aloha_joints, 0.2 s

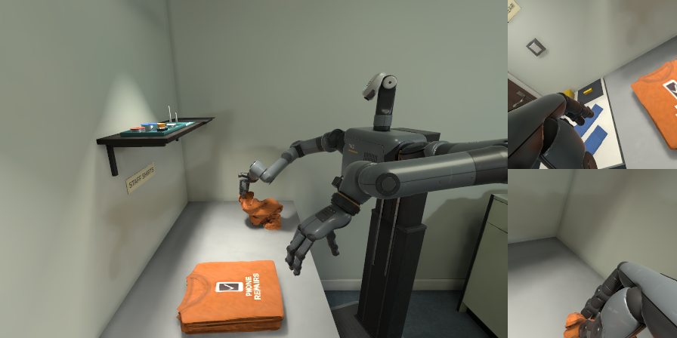R joints 23 71 -44 111 29 -96 134, 541 -435 186, 21 -5 -98, 4 -100 6, 3, tips 16 29 124, 24 48 124, 6 49 125, -13 48 122. L joints 72 106 -75 106 -87 47 -159, 544 359 352, -1 0 -100, -100 0 1, 96, tips 17 13 122, 29 -106 123, 6 -107 125, -18 -107 121. Torso joints 760. Base. Camera 808 785 722, -26 -92 -29, -96 27 -2
[1.252, 1.853, -1.308, 1.847, -1.513, 0.823, -2.779, 1.00, 0.017, 0.013, 0.122, 0.029, -0.106, 0.123, 0.006, -0.107, 0.125, -0.018, -0.107, 0.121, 0.406, 1.242, -0.760, 1.933, 0.511, -1.670, 2.336, 0.03, 0.016, 0.029, 0.124, 0.024, 0.048, 0.124, 0.006, 0.049, 0.125, -0.013, 0.048, 0.122, 0.760, 0.000, 0.000, 0.000]

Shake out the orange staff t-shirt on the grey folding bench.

[1.249, 1.851, -1.311, 1.848, -1.517, 0.817, -2.776, 1.00, 0.017, 0.013, 0.122, 0.029, -0.106, 0.123, 0.006, -0.107, 0.125, -0.018, -0.107, 0.121, 0.389, 1.318, -0.727, 2.028, 0.470, -1.638, 2.355, 0.00, 0.020, 0.058, 0.113, 0.022, 0.032, 0.116, 0.006, 0.040, 0.120, -0.012, 0.048, 0.121, 0.762, 0.000, 0.000, 0.000]
